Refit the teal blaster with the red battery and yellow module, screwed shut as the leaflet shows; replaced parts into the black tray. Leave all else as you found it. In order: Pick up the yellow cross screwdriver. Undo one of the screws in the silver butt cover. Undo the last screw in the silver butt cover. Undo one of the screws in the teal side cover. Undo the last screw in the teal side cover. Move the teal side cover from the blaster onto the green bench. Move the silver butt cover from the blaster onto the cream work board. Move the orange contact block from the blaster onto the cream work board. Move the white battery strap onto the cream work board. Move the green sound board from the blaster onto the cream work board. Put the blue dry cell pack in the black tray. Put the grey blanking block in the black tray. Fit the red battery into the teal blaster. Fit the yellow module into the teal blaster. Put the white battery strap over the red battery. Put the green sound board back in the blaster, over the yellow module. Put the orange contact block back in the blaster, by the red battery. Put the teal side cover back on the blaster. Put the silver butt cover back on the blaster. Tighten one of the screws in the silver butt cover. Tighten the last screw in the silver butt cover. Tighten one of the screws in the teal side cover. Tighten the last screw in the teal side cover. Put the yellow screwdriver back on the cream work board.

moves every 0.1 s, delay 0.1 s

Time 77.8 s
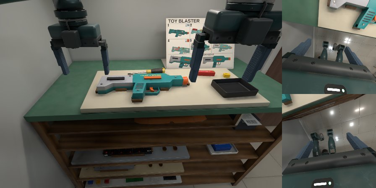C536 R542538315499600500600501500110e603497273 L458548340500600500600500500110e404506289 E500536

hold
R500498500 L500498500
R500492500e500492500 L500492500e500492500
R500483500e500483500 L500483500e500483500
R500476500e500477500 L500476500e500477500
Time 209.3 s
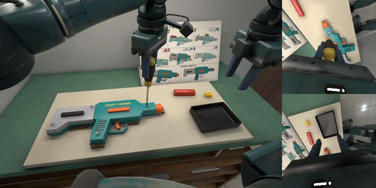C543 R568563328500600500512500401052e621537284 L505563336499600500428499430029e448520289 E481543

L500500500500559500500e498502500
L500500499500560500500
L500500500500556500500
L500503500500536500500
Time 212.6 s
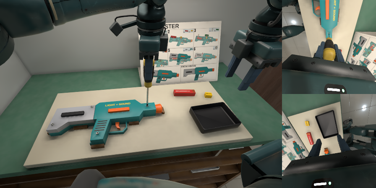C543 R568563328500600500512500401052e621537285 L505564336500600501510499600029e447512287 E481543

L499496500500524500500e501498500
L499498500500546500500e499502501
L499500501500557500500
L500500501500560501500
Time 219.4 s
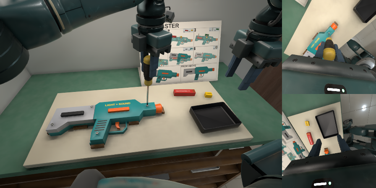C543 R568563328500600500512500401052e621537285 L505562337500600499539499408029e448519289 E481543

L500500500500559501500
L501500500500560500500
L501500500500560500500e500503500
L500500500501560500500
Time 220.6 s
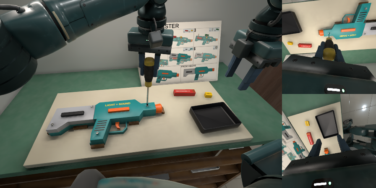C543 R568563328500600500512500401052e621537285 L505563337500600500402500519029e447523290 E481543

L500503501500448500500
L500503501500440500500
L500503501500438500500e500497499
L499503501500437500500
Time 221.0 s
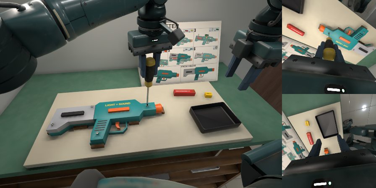C543 R568563328500600500512500401052e621537285 L505563337500600500417500444029e448521290 E481543

L499503501500438500500
L499503501500438500500e499497499
L499503500500437500500
L499503500500438500500
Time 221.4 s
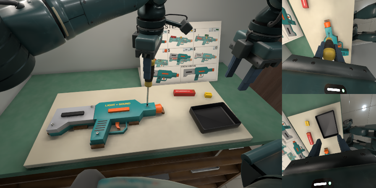C543 R568563328500600500512500401052e621537285 L505563337500600499481499402029e448520289 E481543

L499503500500437500500e500496500
L500503501500437500500
L500502500500437500500
L500502500500437500500e500495499
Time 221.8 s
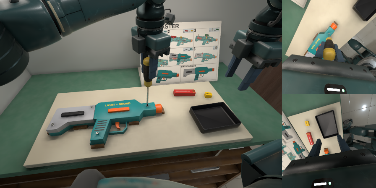C543 R568563328500600500512500401052e621537285 L505563337501600500572499431029e447518289 E481543

L499502500500437500500
L500502500500438500500
L500502500500438500500e501494498
L500502500500438500500
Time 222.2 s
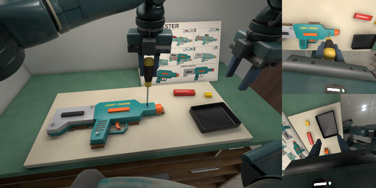C543 R568563328500600500512500401052e621537285 L505563337501600500599499513029e447516288 E481543

L500502500500437500500e501493497
L500502500500437500500
L500502500500437500500e502493497
L500502500500442500500
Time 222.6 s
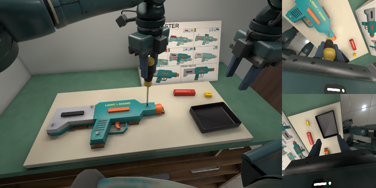C543 R568563328500600500512500401052e621537285 L505563336501600500561499580029e447514287 E481543

L500502500500462500500
hold
L500502500500497500500
hold
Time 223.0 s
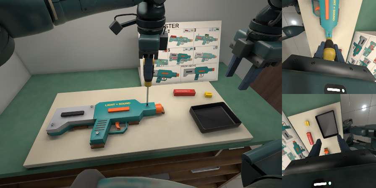C543 R568563328500600500512500401052e621537285 L505563336501600501511499599029e447512287 E481543

L500501500
L500498500
L500496500500503500500
L500496500500524501500e502499500
L500498500500546501500e501502501
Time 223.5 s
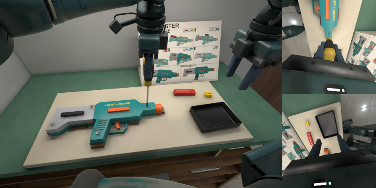C543 R568563328500600500512500401052e621537284 L505562336501600501516499599029e448512287 E481543

L500499500500557500500
L500500501500560500500
L499500501500560501500e500505502
L500500500500560501500
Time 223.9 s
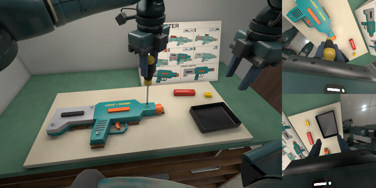C543 R568563328500600500512500401052e621537284 L505562336501600500577499564029e447514287 E481543

L500500500500560501500
L500500500500560500500e500505501
L500500500500560500500
L500500500500560501500
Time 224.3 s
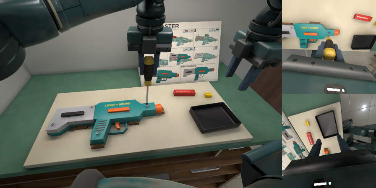C543 R568563328500600500512500401052e621537284 L505562337501600500598499482029e447516288 E481543

L500500500500560501500e501504501
L500500501500560501500
L500500501500559500500
L500500500500560500500e501504502
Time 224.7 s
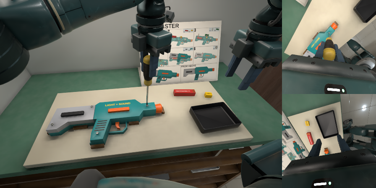C543 R568563328500600500512500401052e621537284 L505562337500600500540500408029e448519289 E481543

L500500500500560500500
L500500500500560501500e501501500
L501500500500560501500
L501499500500560500500
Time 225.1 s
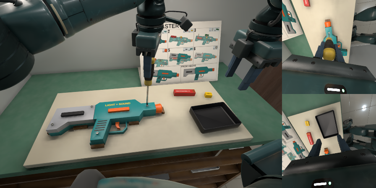C543 R568563328500600500512500401052e621537284 L505562337500600499465499406029e448520289 E481543

L501500500500560500500e499502500
L500500499500561500500
L500500499500560500500
L500500500500556500500e499502500
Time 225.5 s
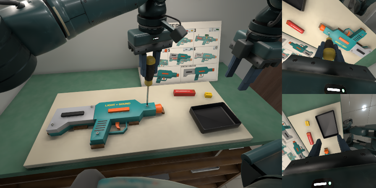C543 R568563328500600500512500401052e621537284 L505562337499600500403499478029e448522290 E481543

L500503500500536500500
L500505500500511500500
L500505500500483500500
L500503500500462500500
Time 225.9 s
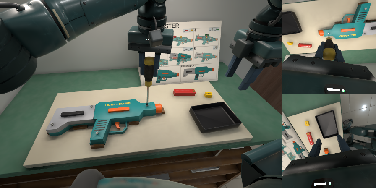C543 R568563328500600500512500401052e621537285 L505563337500600500402500519029e447522290 E481543

L500503501500448500500e501498500
L500503501500441500500
L499502500500438500500
L499502500500437500500e499497499
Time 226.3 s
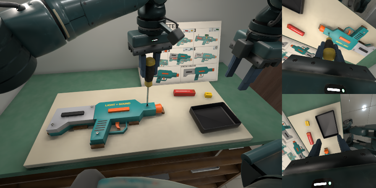C543 R568563328500600500512500401052e621537285 L505563337500600500411500454029e448522290 E481543

L499502501500438500500
L500502501500437500500
L500502500500437500500e500497500
L499502500500437500500
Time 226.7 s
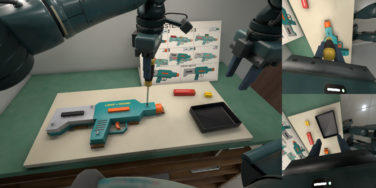C543 R568563328500600500512500401052e621537285 L505563337500600500492500400029e447520289 E481543

L499502500500438500500e499495499
L499502500500438500500
L500502500500438500500e500495499
L500502500500438500500
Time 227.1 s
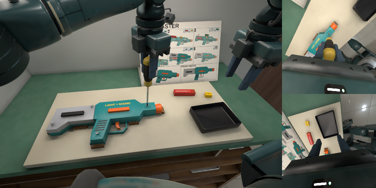C543 R568563328500600500512500401052e621537285 L505563337501600500573499431029e447518289 E481543

L500502500499438500500e501494498
L500502500499438500500
L500502500500438500500
L500502499500438500500e501494499
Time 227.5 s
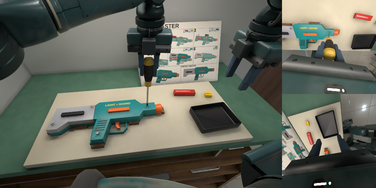C543 R568563328500600500512500401052e621537285 L505563337501600500599499513029e447516288 E481543

L500502500500438500500
L500502500500438500500
L500501500500438500500e502493497
L500501500500442500500
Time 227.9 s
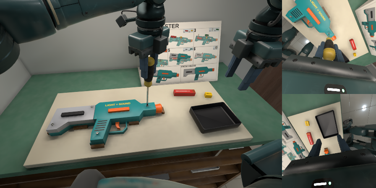C543 R568563328500600500512500401052e621537285 L505563336501600501552499585029e447513287 E481543

L501501500500463500500
L501501500500486500500
L500501500500497500500
hold
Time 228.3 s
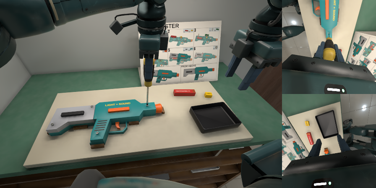C543 R568563328500600500512500401052e621537285 L505563336500600501510499600029e448512287 E481543

hold
L500498501
L500495501500504500500
L500495500500524500500
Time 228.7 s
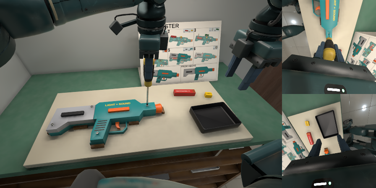C543 R568563328500600500512500401052e621537284 L505563336500600500510500599029e448512287 E481543

L500497500500547500500e500502501
L500500500500558501500
L500500500500559501500
L500500500500560500500e499505502
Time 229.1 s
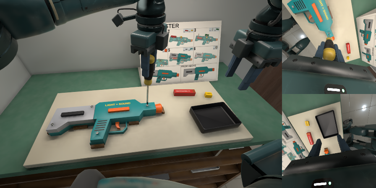C543 R568563328500600500512500401052e621537284 L505562337500600500569500572029e448514287 E481543

L499500500500560500500
L499500500500560501500
L500500500500560501500e502505502
L501500501500560500500
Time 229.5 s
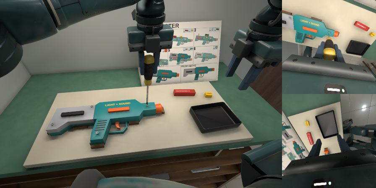C543 R568563328500600500512500401052e621537285 L505562337500600500600500493029e447516288 E481543

L500500501500560500500
L500500500500560501500e502503501
L501500500500560501500
L501499500500560500500
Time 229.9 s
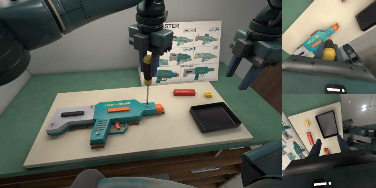C543 R568563328500600500512500401052e621537284 L505562337500600499559500419029e448518289 E481543

L500500500500560500500e500503501
L500500500500561500500
L500500500500561500500
L501500500500560500500e500502500
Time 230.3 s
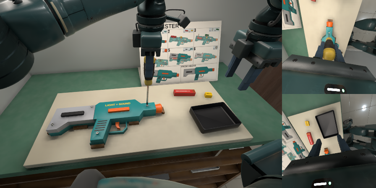C543 R568563328500600500512500401052e621537284 L505562337500600499475499403029e448520289 E481543

L500500500501559501500
L501499499501560501500
L500500499500560500500e499502501
L500500500500560500500
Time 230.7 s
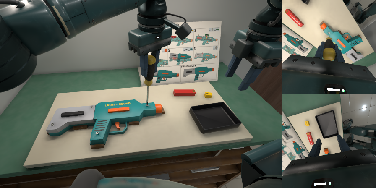C543 R568563328500600500512500401052e621537284 L505562337499600500410499457029e448521290 E481543

L500501500500556500500
L500503500500537500500
L500506500500511500500
L500504500500483500500e500498500
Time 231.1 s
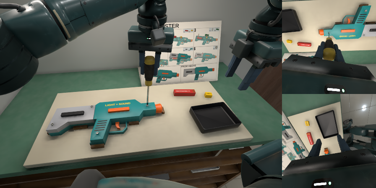C543 R568563328500600500512500401052e621537284 L505563337500600500402500520029e448523290 E481543

L500502500500462500500e500496499
L500502501500448500500
L500502501500442500500
L500502501500440500500e500498499
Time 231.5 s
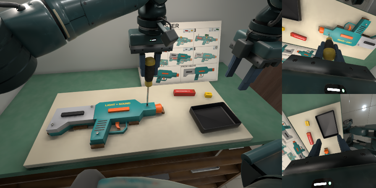C543 R568563328500600500512500401052e621537285 L505563337500600500403500474029e448522290 E481543

L500502501500439500500
L499502501500439500500
L499502500500439500500e498497499
L499502500500439500500
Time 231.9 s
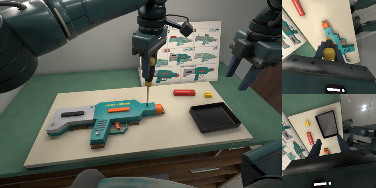C543 R568563328500600500512500401052e621537284 L505563337500600499467499405029e448521290 E481543

L499502500500439500500
L500502500500439500500e499496499
L500502500500439500500
L500502500500439500500
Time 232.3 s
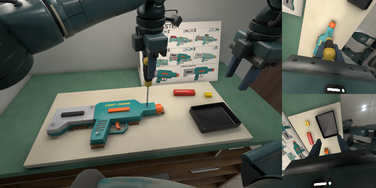C543 R568563328500600500512500401052e621537284 L505563337500600500542499409029e447520289 E481543

L499502500500440500500e499495498
L499502500500440499500
L500502500500440500500
L500502500500439500500e501495499
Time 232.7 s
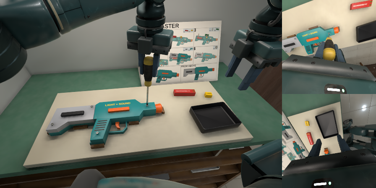C543 R568563328500600500512500401052e621537285 L505563337501600500597499474029e447517289 E481543

L500502500500440500500
L500502500500440500500e501493498
L500502500500441500500
L500502500500450500500
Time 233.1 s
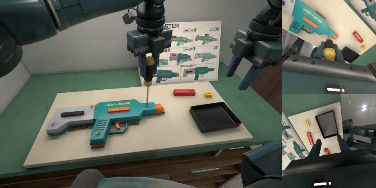C543 R568563328500600500512500401052e621537285 L505563337501600500576499565029e447515288 E481543

L500502500500461500500
L500502500500474500500
L500501500500484500500
L500501500500492500500
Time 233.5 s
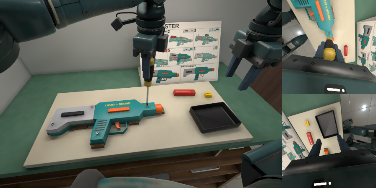C543 R568563328500600500512500401052e621537285 L505563337501600500537499593029e447514288 E481543

hold
L500501500500499500500
hold
hold
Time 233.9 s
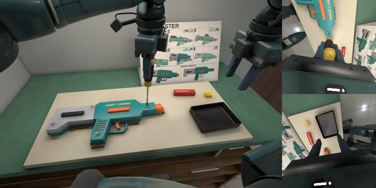C543 R568563328500600500512500401052e621537285 L505563337501600501530499595029e447514287 E481543

L500498500
L500494500e503494498
L501489500
L499487500
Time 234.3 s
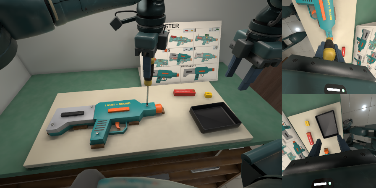C543 R568563328500600500512500401052e621537284 L505561337500600501530499595029e448512287 E481543

L493491499500501500500
L483495500500503500500
L469495500499505500500
R499500500500500500480 L457494501499506500500
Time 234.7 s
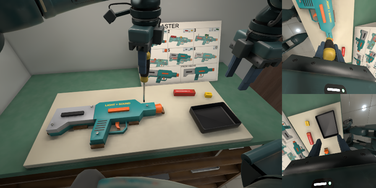C543 R568563328500600500512500401052e621537284 L500558336500600501533499594029e445511286 E481543

R492502500 L447493501500507500500e456494494
R484505500 L442493500500508501500e454494490
R470510501 L441492499500508500500e454496488
R457514502 L441492500499509500500e458499487
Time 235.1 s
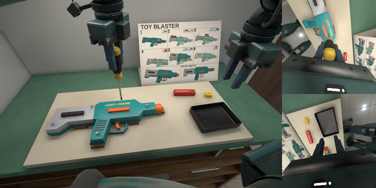C543 R561565328500600500512500401032e618536289 L474555337500600501544499590029e422509283 E481543

R448517502 L440492500499509500500
R444518502500500501500 L440493500500508501500
R442518502e466491539 L441493500500508501500
R441518502e461491539 L440492501500508500500
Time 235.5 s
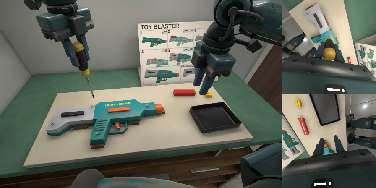C543 R541571329500600500512500401032e610533301 L452552337500600500554500584029e409509278 E481543

R441518503e455494538 L441492500500508500500
R441519503e453498535 L441492500500508501500
R441519503e450499531 L441493500500509501500
R442518502 L441493500500509500500
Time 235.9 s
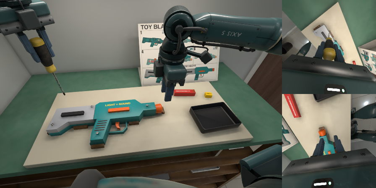C543 R513580331500600500512500401032e586530320 L424548337500600500565500576029e396511269 E481543

R441518503 L440492500500509500500e486501489
R441518503 L441492500500508500500e490499491
R445517503 L445493500500508501500
R451515503 L451494500500507501500
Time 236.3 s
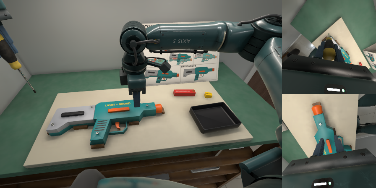C543 R488588332501600500512500401032e563532328 L399545338501600500574499567029e391512266 E481543

R464511503 L464495500500505501500
R477507502 L478496500500503501500
R490503501 L490498500500502501500
R497501501
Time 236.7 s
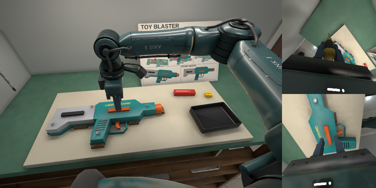C543 R477591332500600500512500401032e552534329 L388544338500600500578500563029e391512266 E481543

hold
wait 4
R501503501
R503506501
R503509501
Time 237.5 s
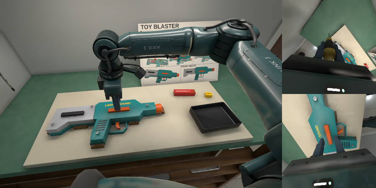C543 R477591333500600500512500401032e552535329 L388544338500600500578500563029e391512266 E481543

R503508501
R502507501499500500500
R501506500
R500507500
